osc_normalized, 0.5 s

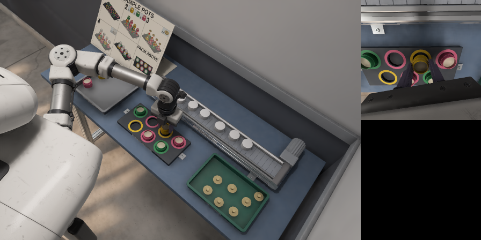R 607 -172 53, 0 0 -100, -6 -100 0, 38. Base. Camera 39 -418 1004, 54 18 -82, 42 -91 8

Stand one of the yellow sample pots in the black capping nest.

[0.004, -0.005, -0.062, 0.000, 0.000, 0.000, 0.49, 0.000, 0.000, 0.000]
